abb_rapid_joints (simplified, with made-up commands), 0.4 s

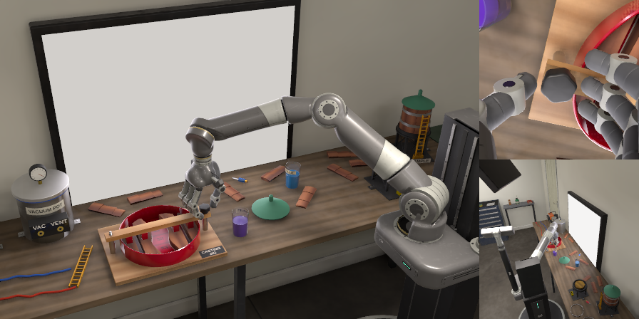R joints 59 53 40 65 -58 87 -59, 601 -427 116, 0 0 -100, 98 21 0, 47, tips 0 -36 176, 30 34 178, 0 34 179, -30 34 178. Torso joints 680. Base. Camera 1121 1040 1226, -35 -79 -51, -92 40 1
MoveAbsJ [58.8,52.7,39.9,64.7,-57.6,86.8,-59.0], v10, fine, tool0;
g_MoveTo 46.7;
Set_thumb [0.0,-36.0,176.2];
Set_index [30.3,33.9,178.0];
Set_middle [0.0,34.0,178.6];
Set_ring [-30.3,33.9,177.9];
Set_torso [680.2];
Set_base [0.0,0.0,0.0];

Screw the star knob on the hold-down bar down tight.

MoveAbsJ [58.7,53.5,39.6,62.5,-58.1,88.1,-63.4], v30, fine, tool0;
g_MoveTo 47.0;
Set_thumb [0.0,-36.8,176.5];
Set_index [30.3,33.4,178.3];
Set_middle [0.0,34.3,178.8];
Set_ring [-30.3,34.1,177.9];
